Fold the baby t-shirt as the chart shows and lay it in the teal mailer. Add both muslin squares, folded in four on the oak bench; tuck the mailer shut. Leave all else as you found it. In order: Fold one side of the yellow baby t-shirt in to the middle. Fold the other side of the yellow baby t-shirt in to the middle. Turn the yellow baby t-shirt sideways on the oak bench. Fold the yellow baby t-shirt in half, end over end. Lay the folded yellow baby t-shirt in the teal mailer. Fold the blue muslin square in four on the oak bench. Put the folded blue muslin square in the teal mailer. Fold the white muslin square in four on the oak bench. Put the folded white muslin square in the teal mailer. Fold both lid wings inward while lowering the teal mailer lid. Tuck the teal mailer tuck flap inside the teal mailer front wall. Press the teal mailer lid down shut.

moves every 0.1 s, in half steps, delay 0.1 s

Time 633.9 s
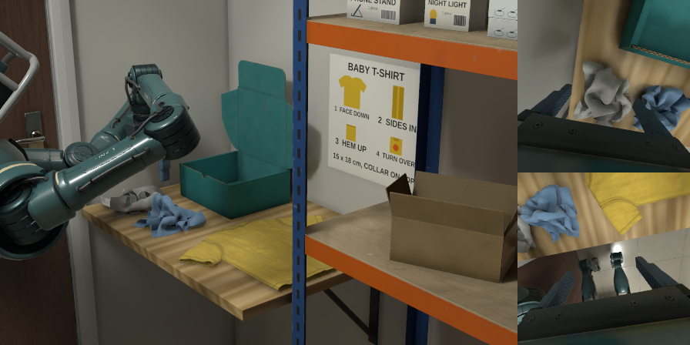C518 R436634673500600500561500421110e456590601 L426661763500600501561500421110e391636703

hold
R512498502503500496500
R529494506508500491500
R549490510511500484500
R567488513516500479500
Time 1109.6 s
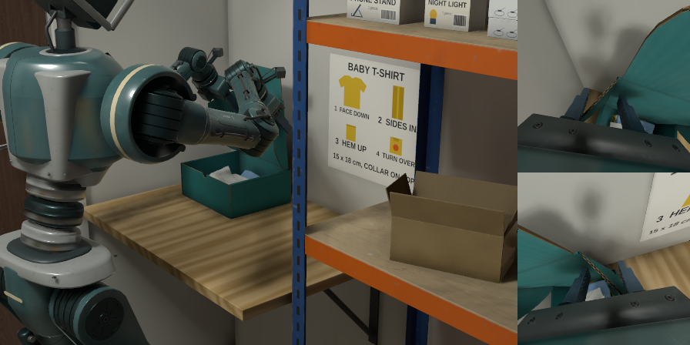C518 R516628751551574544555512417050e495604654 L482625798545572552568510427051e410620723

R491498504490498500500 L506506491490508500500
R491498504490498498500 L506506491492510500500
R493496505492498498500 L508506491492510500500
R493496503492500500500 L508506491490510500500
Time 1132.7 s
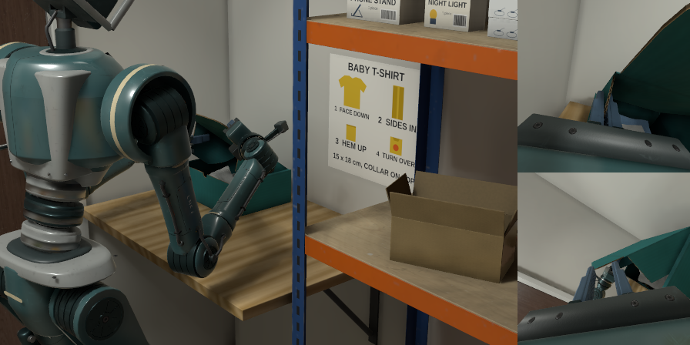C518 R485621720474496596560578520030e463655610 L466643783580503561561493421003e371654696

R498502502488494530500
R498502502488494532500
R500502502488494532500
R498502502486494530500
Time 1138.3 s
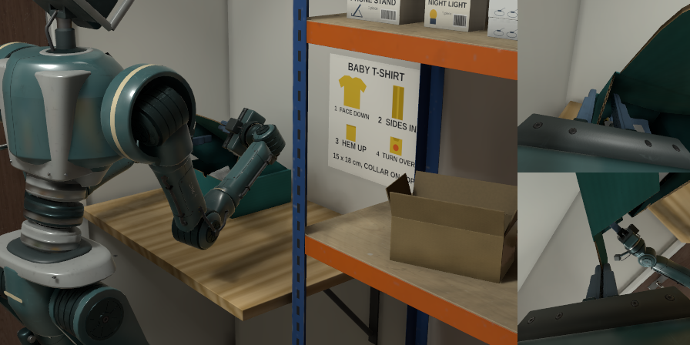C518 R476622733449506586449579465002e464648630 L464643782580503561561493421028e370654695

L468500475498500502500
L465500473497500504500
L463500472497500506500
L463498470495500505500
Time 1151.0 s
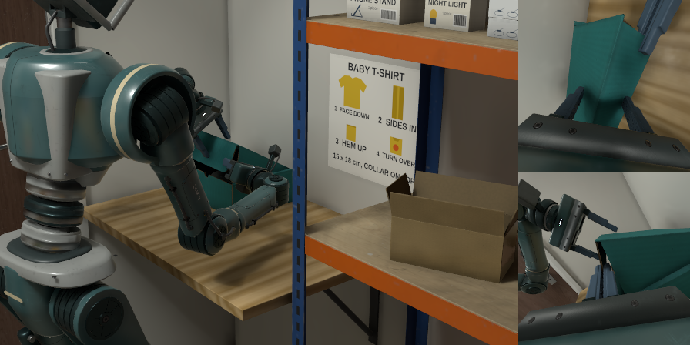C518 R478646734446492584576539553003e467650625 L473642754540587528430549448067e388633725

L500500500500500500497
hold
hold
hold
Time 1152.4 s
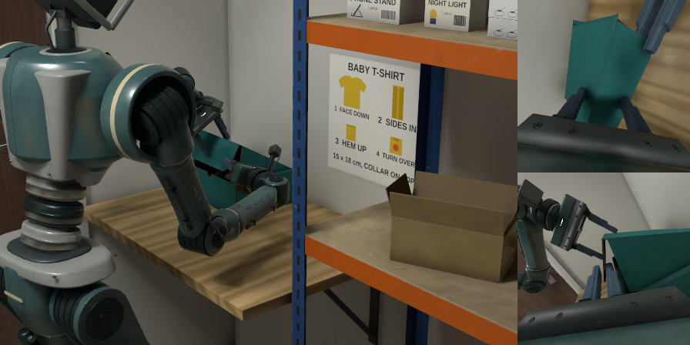C518 R479646732446492584576537553010e468650623 L473642754540587528430549448064e388633725

R520500471
R520500469
R517500473
R514500478
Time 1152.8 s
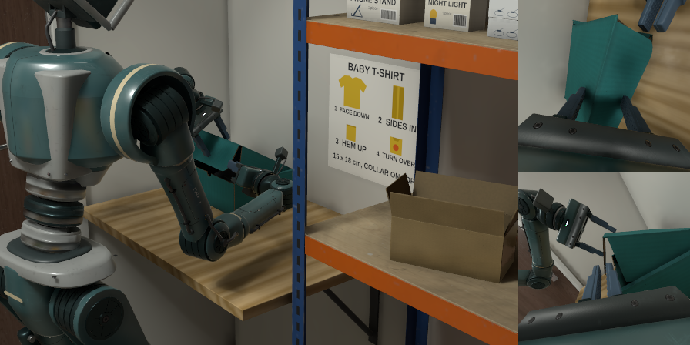C518 R483646726446492584576537553010e469651619 L473642754540587528430549448064e388633725

R509500485
hold
hold
hold
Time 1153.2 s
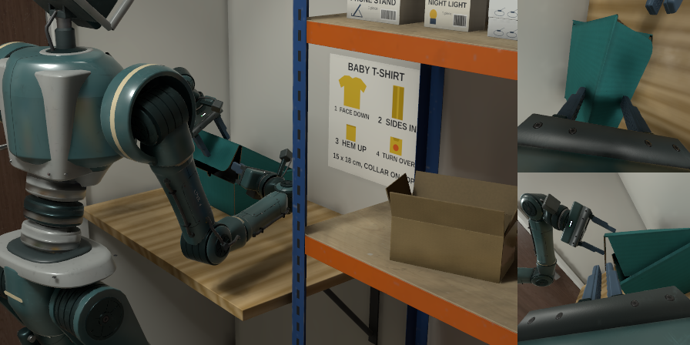C518 R485646723446492584576537553010e469652617 L473642754540587528429549448064e388633725

L502502500503500496497
L504502503505500493500
L504504503508500489500
L504504503509500487497
L504504503508500489500
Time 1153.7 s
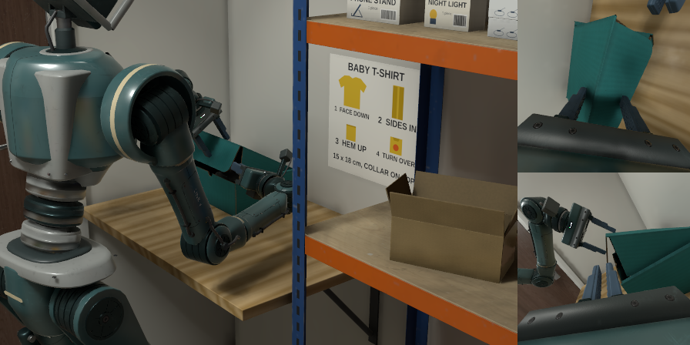C518 R485646723446492584576537553010e469652617 L474642754545584532432555451059e385635724

L503500505508500491500e490514488
hold
L502502500500500498500
hold
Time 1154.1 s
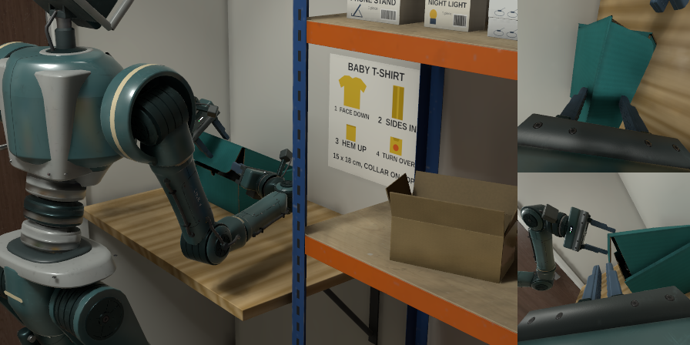C518 R485646723446492584576537553010e469652617 L474642754549580535435560453058e384637722

hold
hold
L502502500503500496497
L504502501506500491500
L504504503509500487497
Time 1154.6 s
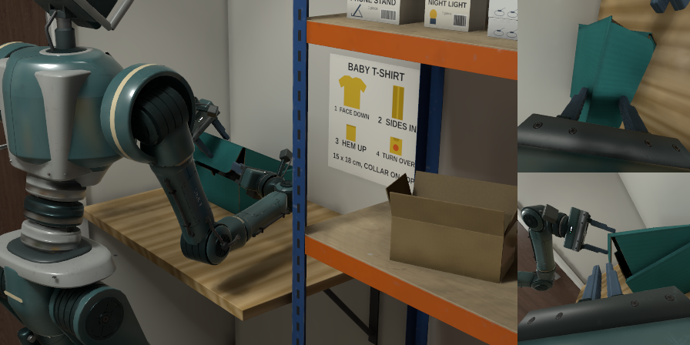C518 R485646723446492584576537553010e469652617 L474643754550579536437562454055e383638721

L503504505511500488500
L501504504509498487500
L504502503506500489500
hold
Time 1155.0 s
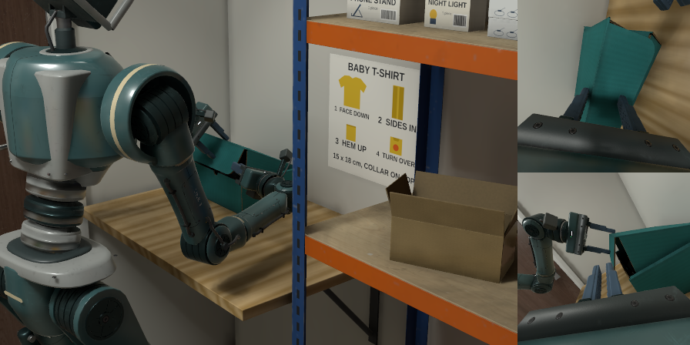C518 R485646723446492584576537553010e469652617 L475643755557571541443570457052e378641719

L502500500502500498500
hold
L500502500
L500502500500500500507
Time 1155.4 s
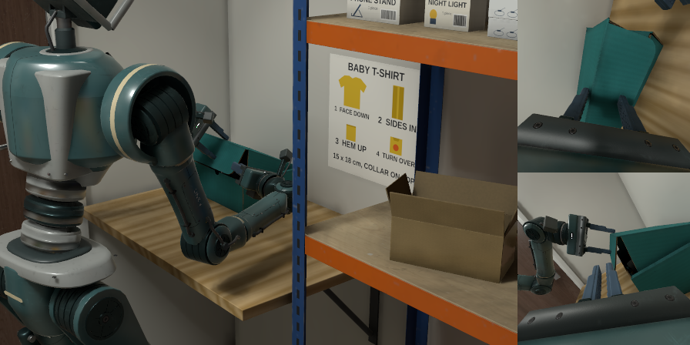C518 R485646723446492584576537553010e469652617 L475643755559570542444572459052e378641719

L502500500
L502500502502500498500
L504498503503502496500
L504496503505502495500
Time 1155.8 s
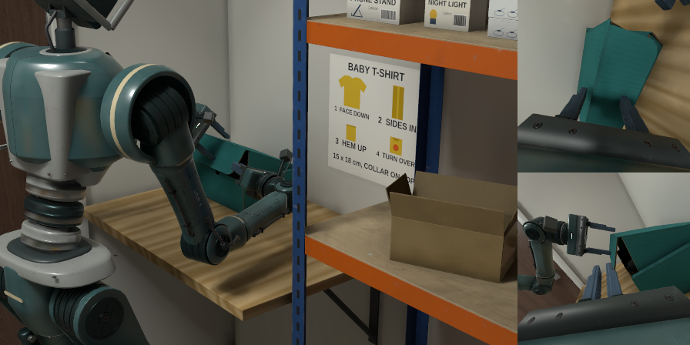C518 R485646723446492584576537553010e469652617 L475643755559569542444573459059e378641719

L504494503505502495500
L504494503505502495500
L507494505505500495500
L509496506503500494500
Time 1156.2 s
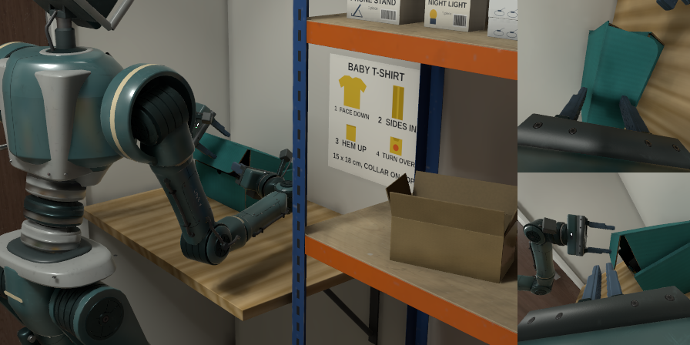C518 R485646723446492584576537553010e469652617 L476642755562565543447576463059e377641719

L511496506503500496500
L511498508503500496500
L510498510
L511498508
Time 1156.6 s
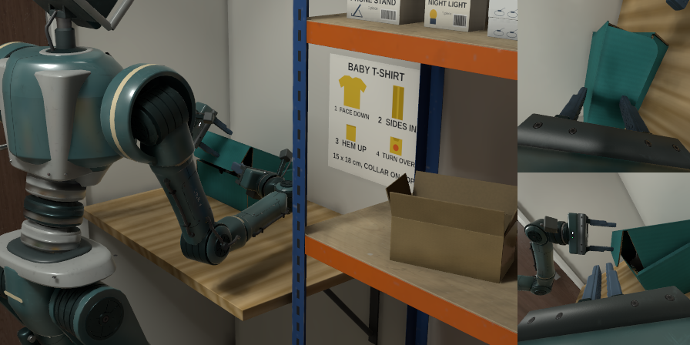C518 R485646723446492584576537553010e469652617 L478641757564562545449578464060e377641719

L511498508
L511500508
L511500508
L513500509
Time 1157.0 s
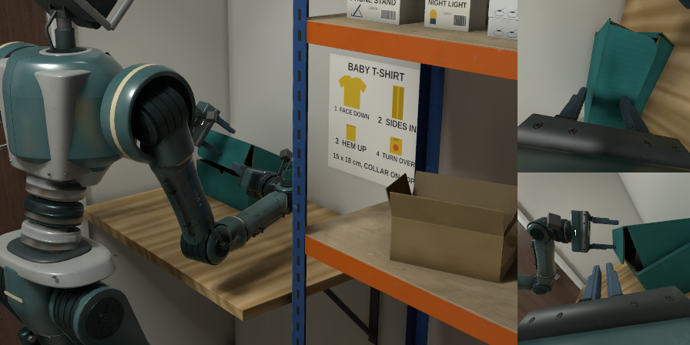C518 R485646723446492584576537553010e469652617 L480640758564562545449578464060e379640720

L513500509
L511500506
L511502506
L509502506
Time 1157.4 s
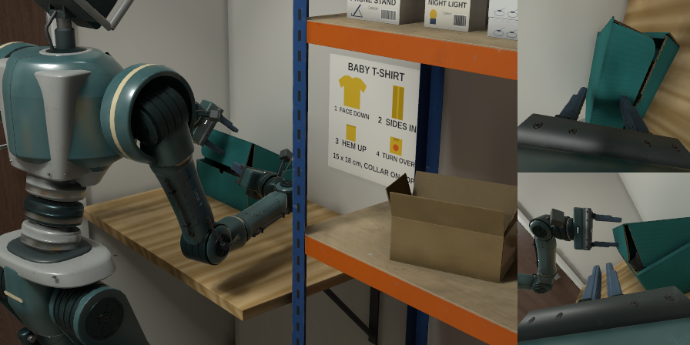C518 R485646723446492584576537553010e469652617 L482640760564563545449578464060e381639720

hold
hold
hold
hold
L504504503502500498500
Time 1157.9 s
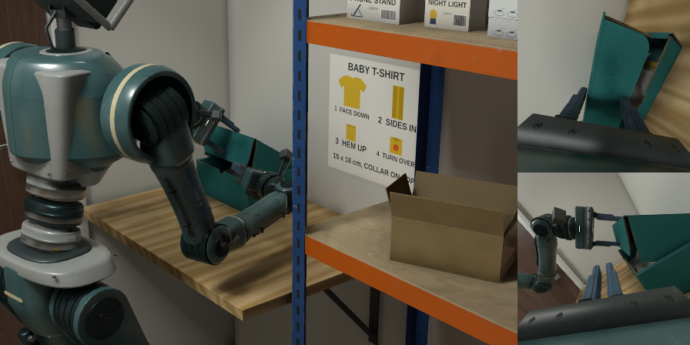C518 R485646723446492584576537553010e469652617 L483640760564563545449578464060e382639720

L504506503
L504510503500498498500
L502510502
L502512500
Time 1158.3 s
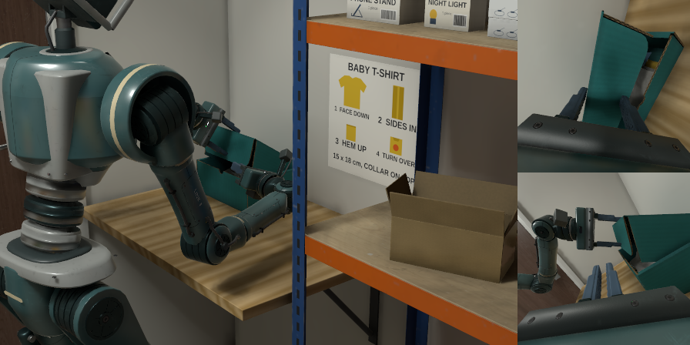C518 R485646723446492584576537553010e469652617 L483641760564561546450579464060e381640720

L502514502
L502514502
L500514500
L500514500
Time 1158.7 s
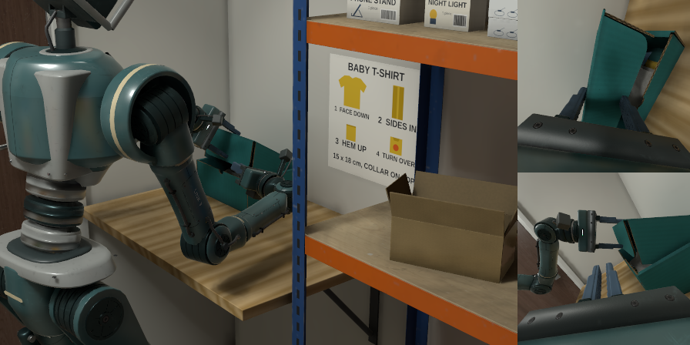C518 R485646723446492584576537553010e469652617 L483643760564561546450579464060e381641719

L500514500
L500514500
L500514500
L500512500
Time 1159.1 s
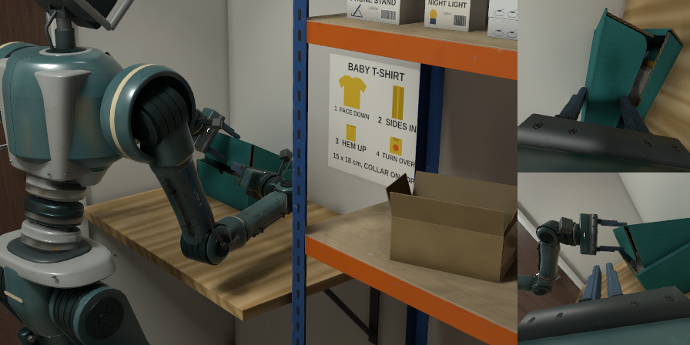C518 R485646723446492584576537553010e469652617 L483646760564561546450579464060e380641718

L500512502
L500514502
L500512500500500502500
L500510500
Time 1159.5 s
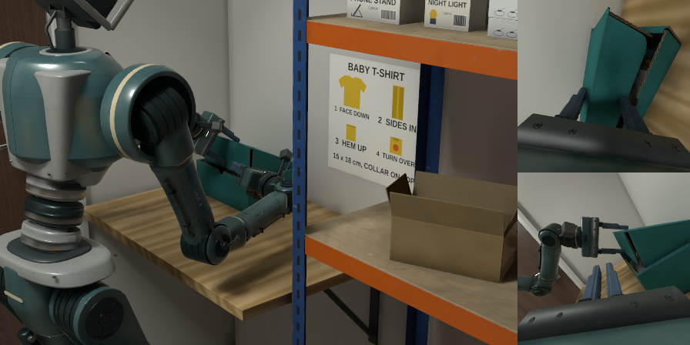C518 R485646723446492584576537553010e469652617 L482648760564561546450579464060e379642718

L502508500
hold
hold
hold
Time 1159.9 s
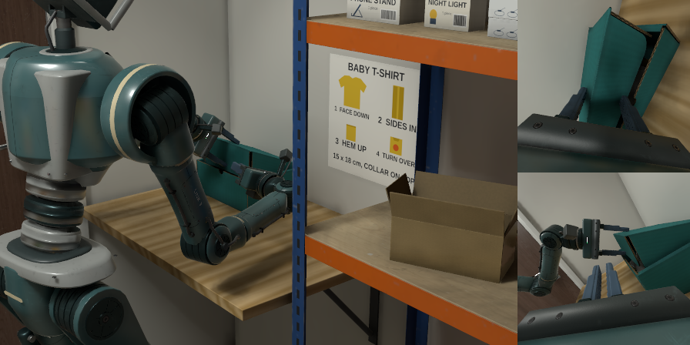C518 R485646723446492584576537553010e469652617 L482649760564562546450579464060e379642718

L500506500498500502500
L498508500497500504500
L498508500497500506500
L498508498495500507500
L498506498492500509500
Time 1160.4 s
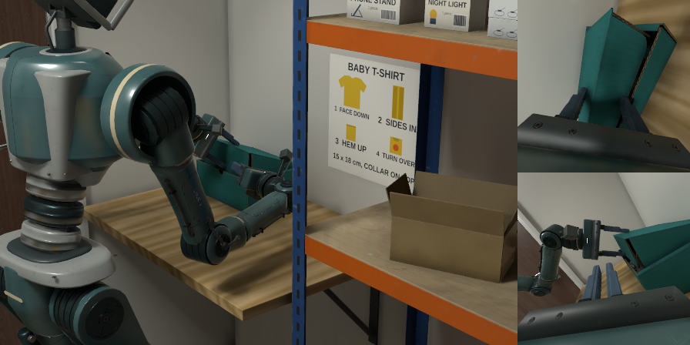C518 R485646723446492584576537553010e469652617 L482650760562565544447576463060e380641718

L498504498495500507500
L498504500495500507497
L498504500495500507509
L500502500495500507500
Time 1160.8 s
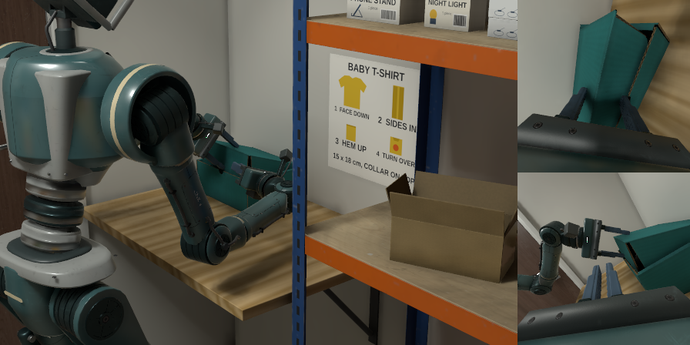C518 R485646723446492584576537553010e469652617 L481651759558570541443571459058e381640719

L500502498495500507500
L500504498495500507500
L498504498494500509500
L498504498494500509500
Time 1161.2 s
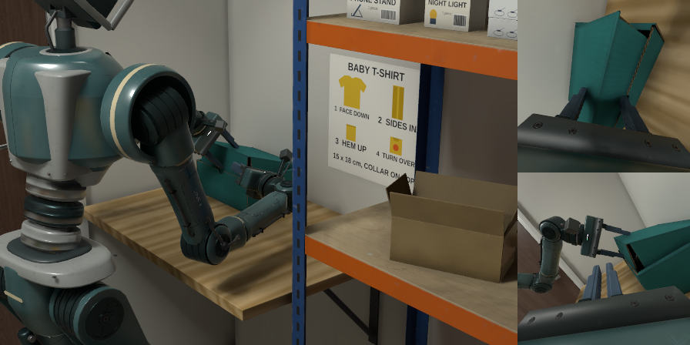C518 R485646723446492584576537553010e469652617 L481651759554575539439567457059e384638721

L498504498495500507500
L498506498493500507500
L498504498492500509500
L496504497494500509500
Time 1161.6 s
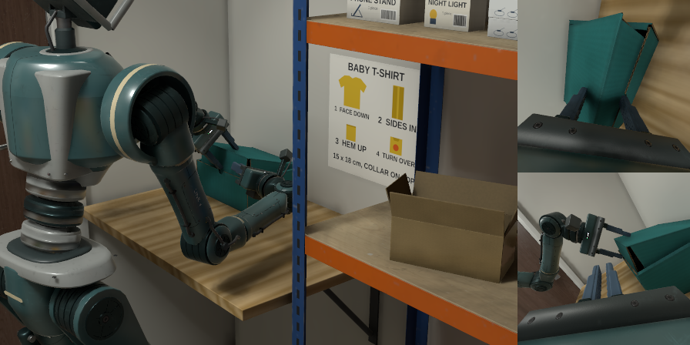C518 R485646723446492584576537553010e469652617 L480652759550579535436561454059e386637722

L496508497495500507500
L496510497495500507500
L496510497495500507500
L496512497497500506500
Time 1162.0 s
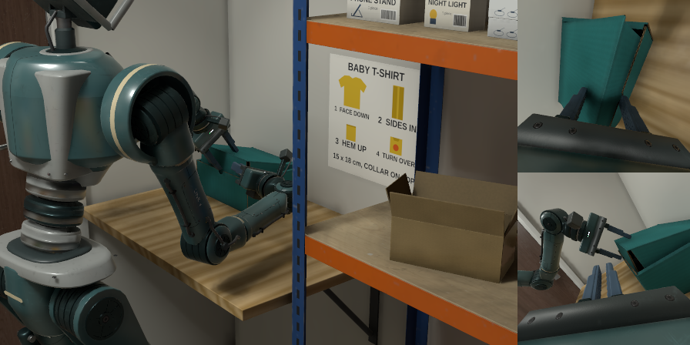C518 R485646723446492584576537553010e469652617 L480653758545583532433556451059e388636722

L498512498497500504500
L498512498
L498512498
L498514500500500502500
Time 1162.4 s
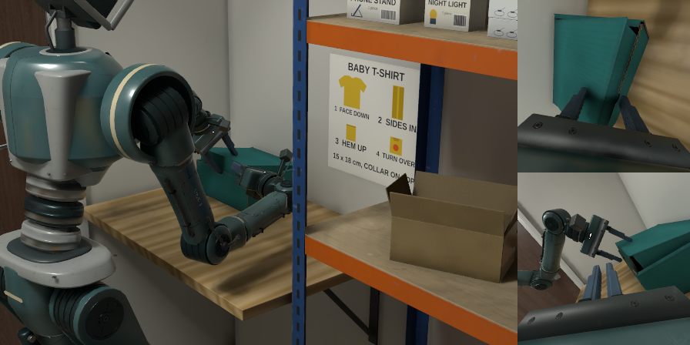C518 R485646723446492584576537553010e469652617 L479655758543585531431553450059e387636722

L498512500
L498512500
L498514500
L498514500
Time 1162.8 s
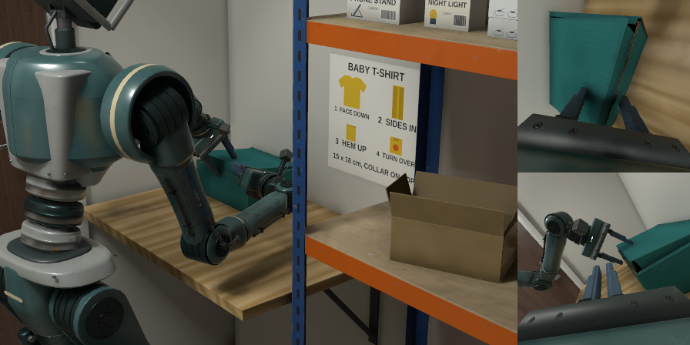C518 R485646723446492584576537553010e469652617 L479658757543585531431553450059e387637721

L500512500
L500512500
L500512500
L500514500
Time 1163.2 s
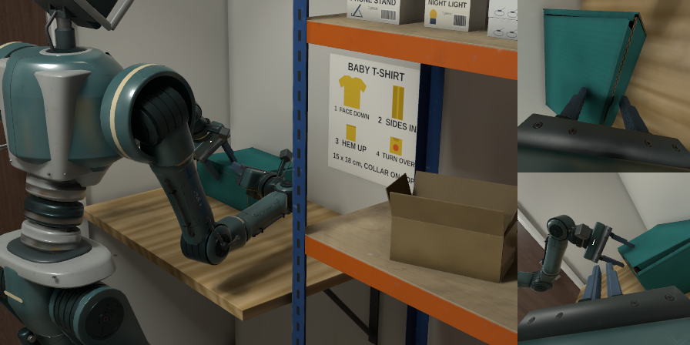C518 R485646723446492584576537553010e469652617 L478660757543585531431553450059e386638721

L500512500
L500510500
L500508500
hold
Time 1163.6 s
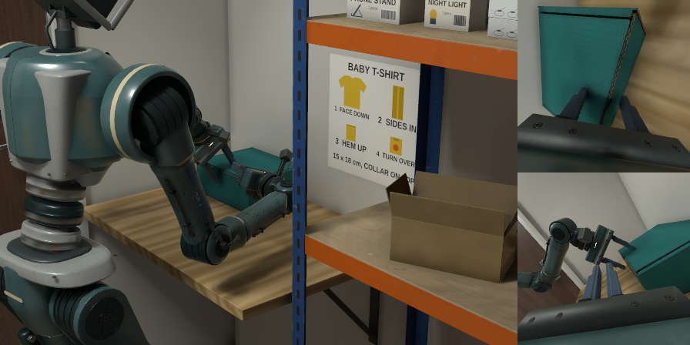C518 R485646723446492584576537553010e469652617 L478662757543585531431553450059e386638720

hold
L498502498
L494504497
L493504495
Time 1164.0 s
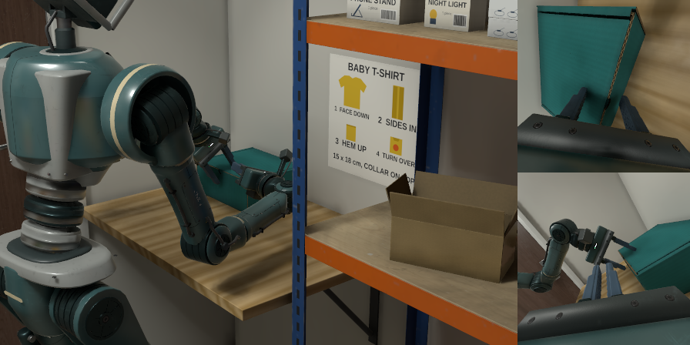C518 R485646723446492584576537553010e469652617 L478663757543585531431553450059e385638720

L491502494
L491500494
L491500494e495508493
L491500494
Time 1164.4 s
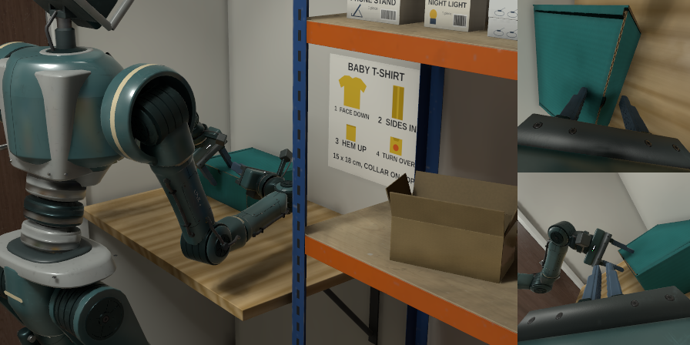C518 R485646723446492584576537553010e469652617 L476663756543585531431553450059e384640719

L491500494
L489500494
L489500494
L491498496
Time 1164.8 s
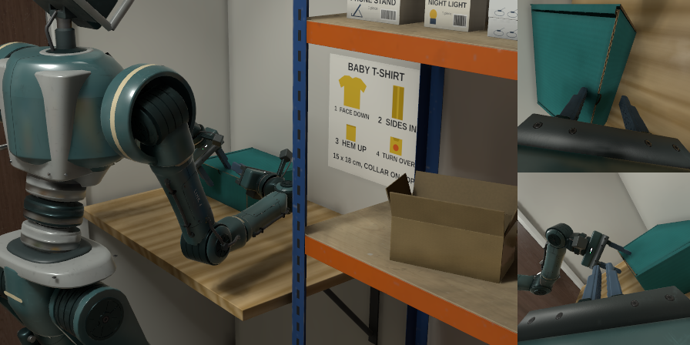C518 R485646723446492584576537553010e469652617 L473663754543585531431553450059e381641718

L494498497
hold
hold
L500500500
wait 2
L497500504
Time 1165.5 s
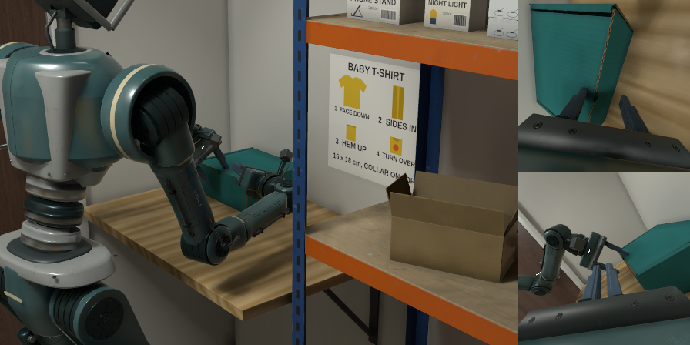C518 R485646723446492584576537553010e469652617 L473663754543585531431553450059e381641718

L495500507
L492500509
L492500509
L493500507
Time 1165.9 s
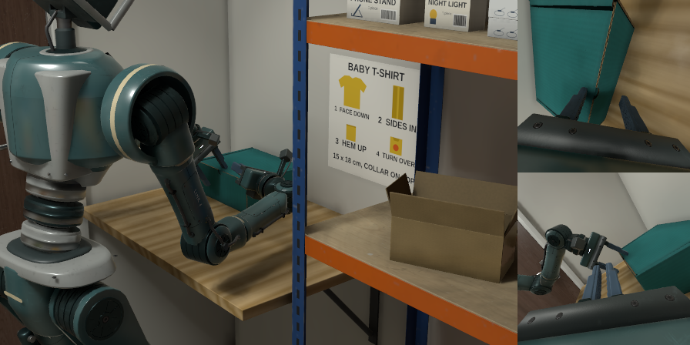C518 R485646723446492584576537553010e469652617 L471663755543585531431553450059e380641719

L493500507
L491500504
L490500500
L489500496
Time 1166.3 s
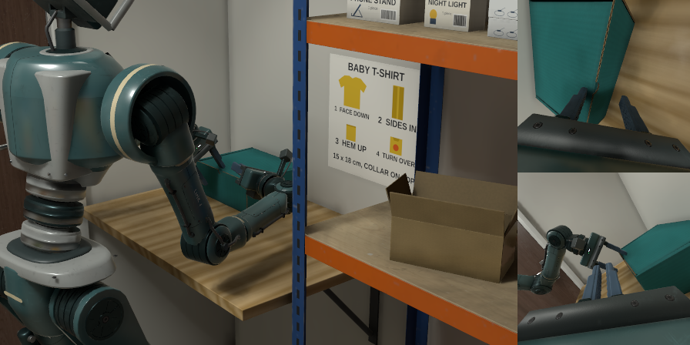C518 R485646723446492584576537553010e469652617 L470663756543585531431553450059e378641719

L489500496
L489500496
L491500494
L491502494
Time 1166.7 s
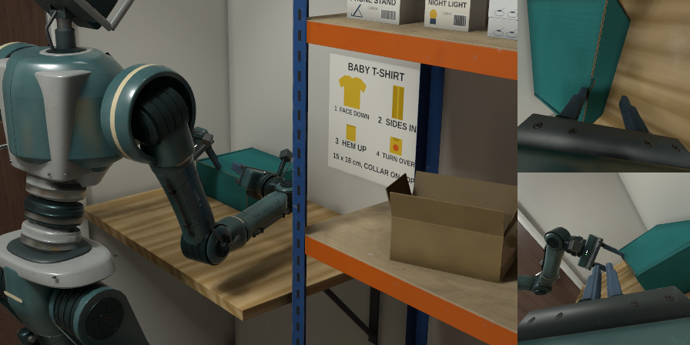C518 R485646723446492584576537553010e469652617 L467663755543585531431553450059e375642719

L491500494
L491500494
L491500494
L489502494
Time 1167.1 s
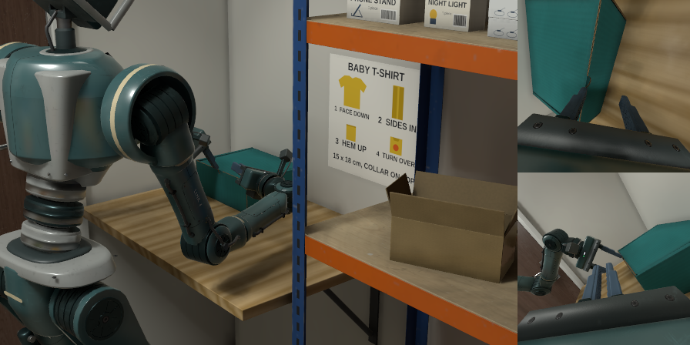C518 R485646723446492584576537553010e469652617 L465663754543585531431553450059e373642719

L489500492
L491500492
L491500494
L491500494
